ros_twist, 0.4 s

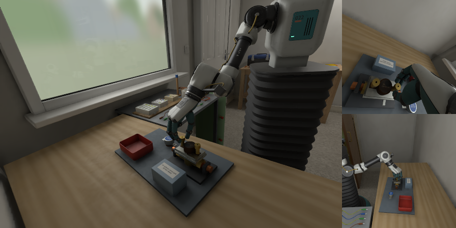R 506 -446 115, 1 1 -100, 66 -75 0, 20, tips 15 29 124, 23 64 125, 6 64 125, -10 40 63, -21 39 58. Base. Camera 962 -325 412, -87 -30 -40, -29 95 -8

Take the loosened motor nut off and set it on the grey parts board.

twist: {linear: {x: 0.004, y: -0.001, z: -0.002}, angular: {x: 0.00, y: 0.00, z: -2.00}}
gripper: {position: 0.020}
thumb: {thumb_x: 0.000, thumb_y: 0.000, thumb_z: 0.000}
index: {index_x: 0.003, index_y: 0.002, index_z: 0.000}
middle: {middle_x: 0.000, middle_y: 0.000, middle_z: 0.000}
ring: {ring_x: 0.000, ring_y: 0.000, ring_z: 0.007}
little: {little_x: -0.001, little_y: -0.001, little_z: 0.003}
cmd_vel: {linear: {x: 0.000, y: 0.000}, angular: {z: 0.000}}
